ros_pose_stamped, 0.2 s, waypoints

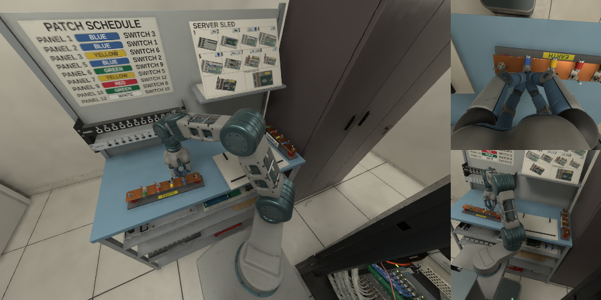R 492 172 100, 0 0 -100, 65 76 0, 2, tips 0 -10 159, 11 0 159, 0 11 159, -11 0 159. Base. Camera 16 134 672, 67 -25 -70, -35 -94 0
pose: {position: {x: 0.4923, y: 0.1717, z: 0.1004}, orientation: {x: 0.344, y: 0.939, z: 0.001, w: 0.001}}
gripper: {position: 0.0020}
thumb: {thumb_x: 0.0000, thumb_y: -0.0099, thumb_z: 0.1591}
index: {index_x: 0.0111, index_y: 0.0000, index_z: 0.1589}
middle: {middle_x: 0.0000, middle_y: 0.0110, middle_z: 0.1587}
ring: {ring_x: -0.0107, ring_y: 0.0000, ring_z: 0.1590}
base: {forward: 0.0000, left: 0.0000, turn_left: 0.000}

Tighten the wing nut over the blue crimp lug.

pose: {position: {x: 0.4925, y: 0.1718, z: 0.1003}, orientation: {x: 0.087, y: 0.996, z: 0.001, w: 0.000}}
gripper: {position: 0.0000}
thumb: {thumb_x: 0.0000, thumb_y: -0.0025, thumb_z: 0.1556}
index: {index_x: 0.0033, index_y: 0.0000, index_z: 0.1550}
middle: {middle_x: 0.0000, middle_y: 0.0038, middle_z: 0.1549}
ring: {ring_x: -0.0017, ring_y: 0.0000, ring_z: 0.1545}
